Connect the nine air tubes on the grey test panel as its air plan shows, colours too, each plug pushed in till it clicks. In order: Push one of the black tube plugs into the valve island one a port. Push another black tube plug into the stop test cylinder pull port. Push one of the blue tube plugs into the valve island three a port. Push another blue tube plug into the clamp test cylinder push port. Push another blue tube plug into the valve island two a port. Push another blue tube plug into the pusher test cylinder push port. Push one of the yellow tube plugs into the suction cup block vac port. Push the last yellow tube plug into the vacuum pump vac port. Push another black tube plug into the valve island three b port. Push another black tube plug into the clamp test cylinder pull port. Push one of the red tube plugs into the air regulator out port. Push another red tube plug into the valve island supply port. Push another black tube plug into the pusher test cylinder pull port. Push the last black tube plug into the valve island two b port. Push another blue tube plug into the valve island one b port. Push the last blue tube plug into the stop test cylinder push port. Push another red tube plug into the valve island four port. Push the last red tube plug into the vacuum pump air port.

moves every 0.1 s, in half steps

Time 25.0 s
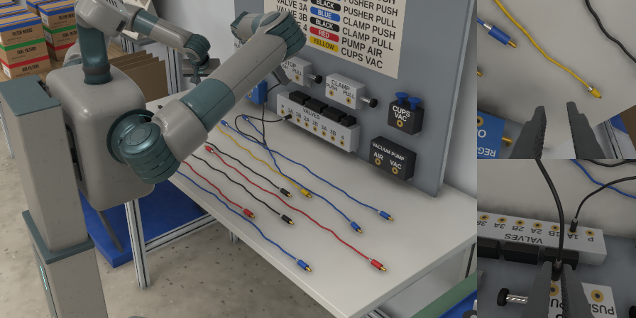C531 R531694690546582534441500581014e520620587 L463722740504582557400500507029e384642731

hold
hold
R510498505498500501500
R523498514497498502500
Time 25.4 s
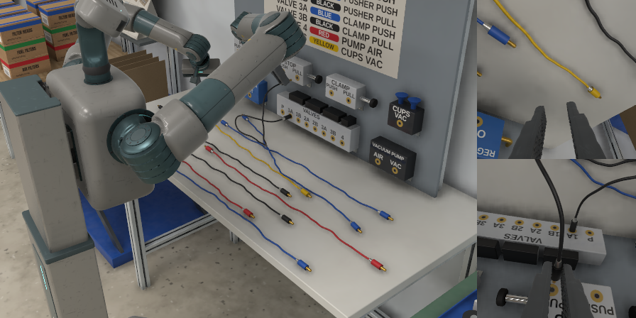C531 R532694691546582534441500581014e520620587 L463722740504582557400500507029e384642731

R528498518
R528500518
R523498514
R520496513
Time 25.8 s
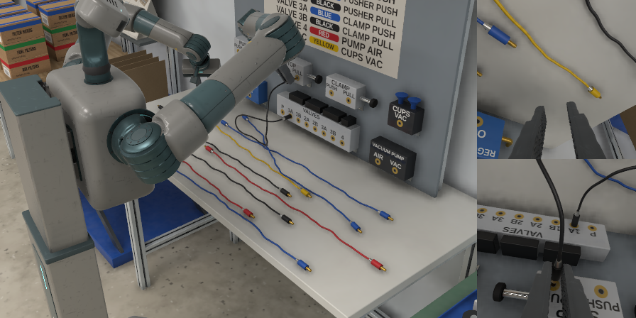C531 R536695694545583533440501580014e519623589 L464722740504582557400500507029e384642731

R514496507
hold
hold
hold
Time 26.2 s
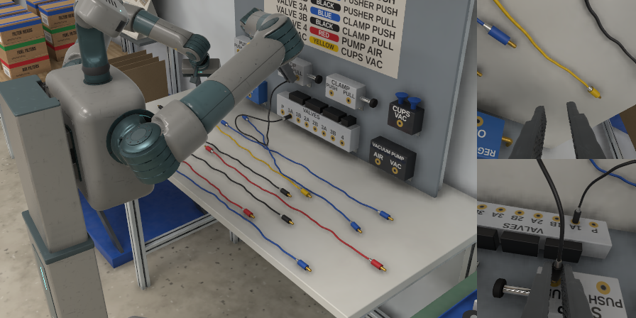C531 R538694695545583532441501580014e519624590 L463722740504582557400500507029e384642731

hold
R515500509
R528500518
R528500518
hold
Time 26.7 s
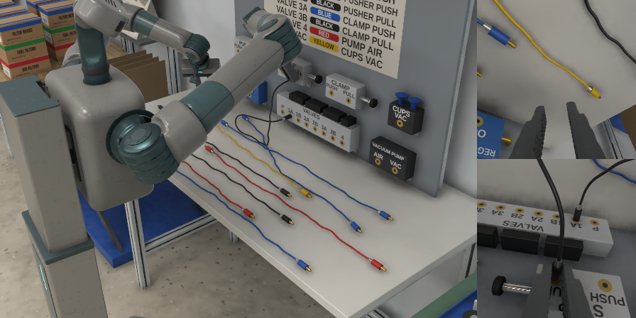C531 R540694697544584532441501580014e518625591 L463722740504582557400500507029e384642731

R507500503503500498500
R498500497
R495500496
hold
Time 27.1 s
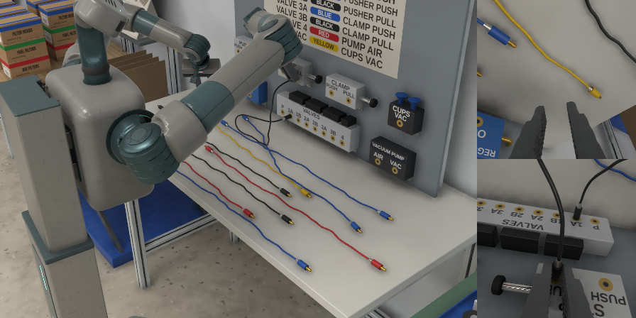C531 R540694697545583532441501581014e519625591 L464722740504582557400500507029e385642731

R495498496
hold
hold
hold
R497498495500500500511
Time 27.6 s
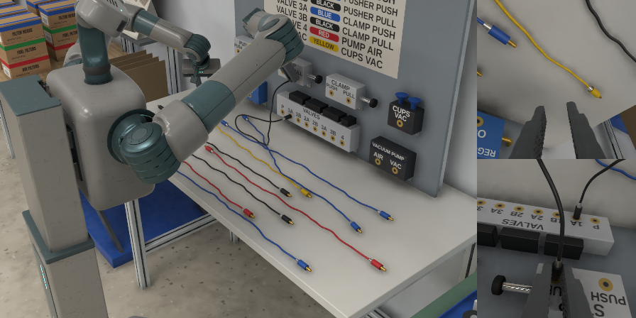C531 R540694697546583533441501581014e519624590 L464722740504582557400500507029e384642731

hold
hold
hold
R491486487 L502494496
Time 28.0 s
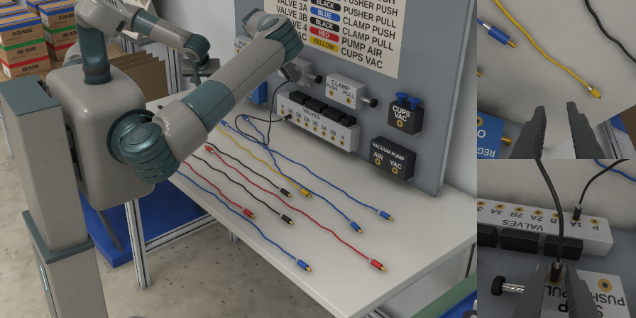C531 R539694696546583533441501581025e519624590 L463722740504582557400500507029e384642731

R479462468 L508488490
R481442441501502502505 L514480484500498500500
R503430412500510500500 L519472478500496500500
R533440396500520500500 L523468473500492500500
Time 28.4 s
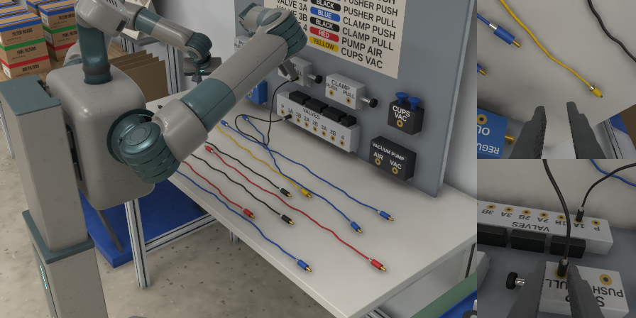C531 R537688689546583532442500581030e521618584 L465720739504582557400500506029e387640730

R557460389500532500500 L529466472501490502500
R568486387500542500500e522472445 L529466472501488502500
R566506384498548501500 L534466471500486500500
R557520382498552501500 L533468469500486500500
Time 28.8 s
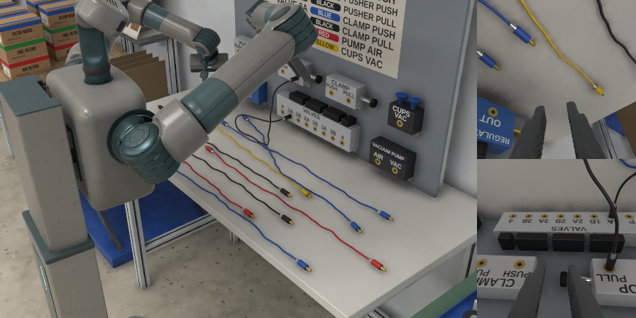C531 R547684672552583523459500591030e525612573 L470715735500582557400500500029e395637729

R547528377500552500500 L534470468500486500500e561472484
R541534376499552498500 L534472468500486500500
R536540375499550498500 L540474470502486499500
R534544376497550499500 L543480470502486499500
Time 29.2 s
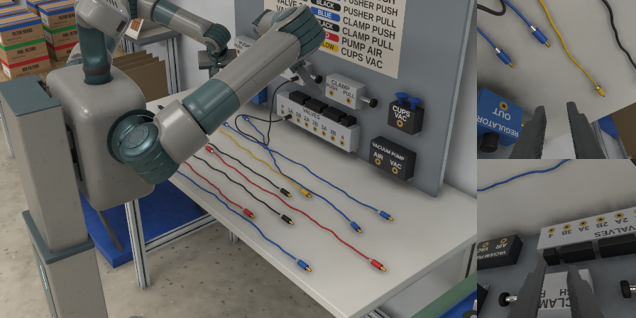C531 R554689653556582508487500599030e529611566 L476710730496582557400500492029e404632726

R530546376498550501500 L545488474500486500500
R526548378498550501500e523512466 L545498478500486500500
R524550378500550500500e523512466 L546508482500484500500
R521550377499552498500 L543518486500486500500
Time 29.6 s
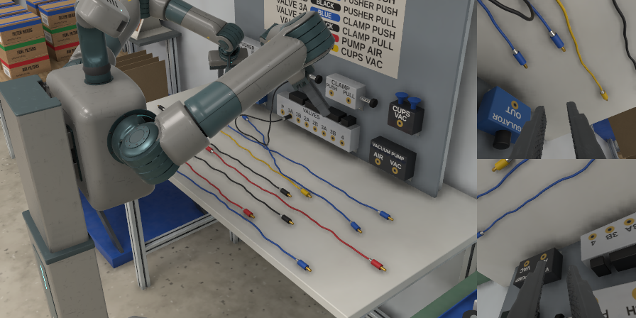C531 R559697633556583492514500599030e532612559 L483710727491582556401500484029e415631723

R518552377500552500500 L540528491500486500500
R516552378498552501500 L536536496502486499500
R516552378498550501500 L531540499502486499500
R516552378499550498500 L529542500502486499500
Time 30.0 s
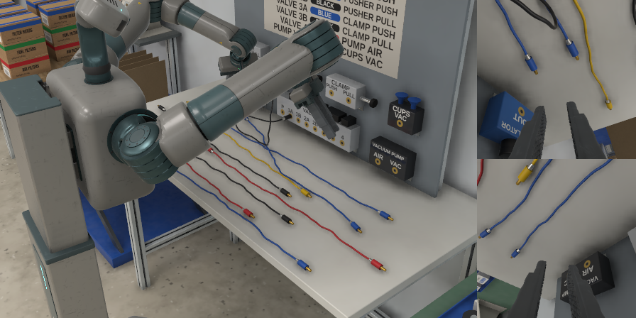C531 R562705614551582476542500591030e537615553 L489715726486582555403500476029e424634721

R515554379499550498500 L527542502500486500500
R515554379500550500500e526532455 L527544502500486500500
R513554380500550500500 L526544500500486500500
R514552381500550500500 L526546500502486499500
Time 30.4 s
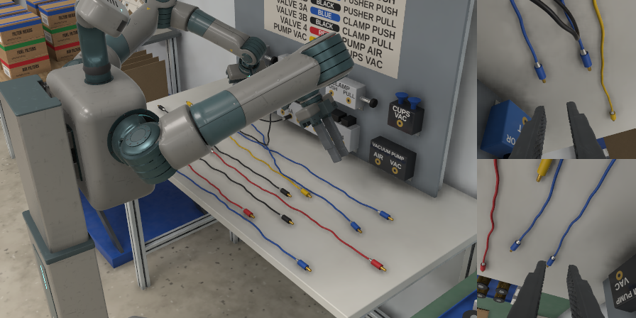C531 R565715595543582463565500576030e541620544 L494723727481582554405499468029e431639719

R512552383500550500500 L523546499502486499500
R512556383498550501500e533564433 L522544498502488499500
R511562388498550501500e533574433 L519542497501490497500
R510570398500546500500 L516538495
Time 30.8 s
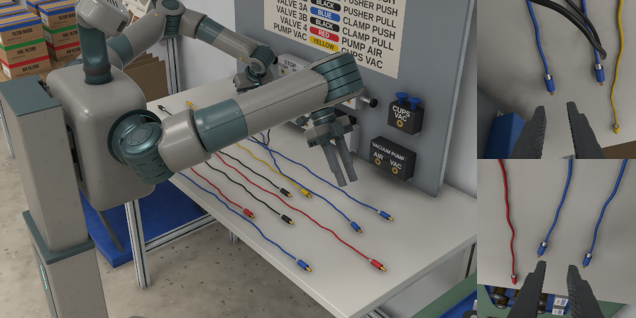C531 R567724576531582452583501555030e546628533 L498730727477582553408500461029e437644716

R510576413499538498500 L513534494500496500500
R505566437499528498500 L509524496
R502542463 L503514498500498500500
R499518484
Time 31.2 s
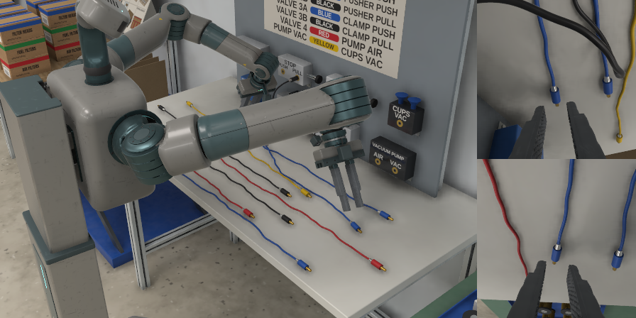C531 R568735565522582447592500539030e549636527 L500735726476582552409499459029e440648715

hold
hold
hold
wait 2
R498498501 L500498500
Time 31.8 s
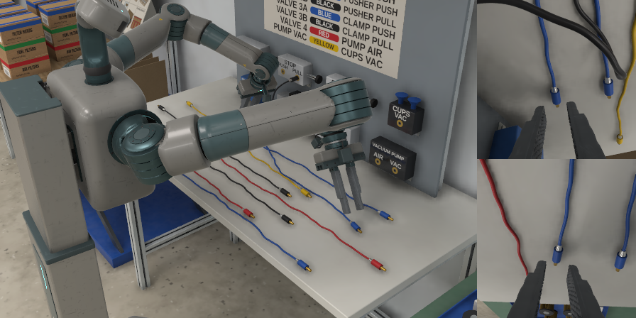C531 R568735564522582447592500538030e549637526 L500735726476582552409500459029e440648715

L498498501
R498498501
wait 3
R502520492 L493522507
R504542483e511550484 L488542515
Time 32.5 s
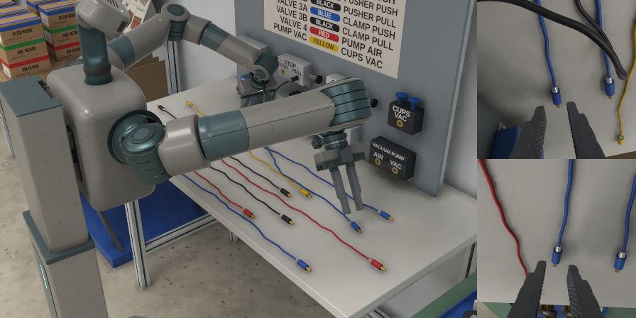C531 R568736564522582447592500538030e549637527 L500736727477582552409500459029e440648715

R505556478500502500500e512562482 L486556519
R506552480 L489552516
R505536485 L493534512
R500518493502500499500 L494518506
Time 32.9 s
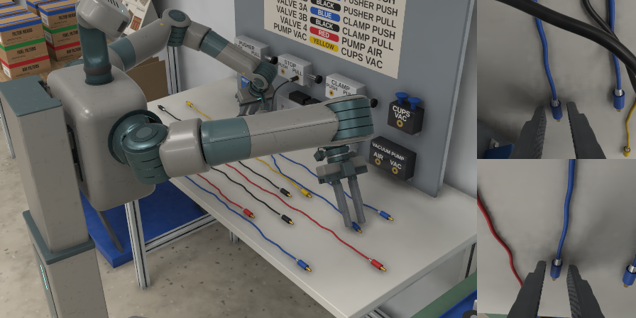C531 R570745561521582447593501537030e551645524 L498745730476582552409500459029e440653716

hold
hold
hold
R499498498500500500470 L499498498500502500470
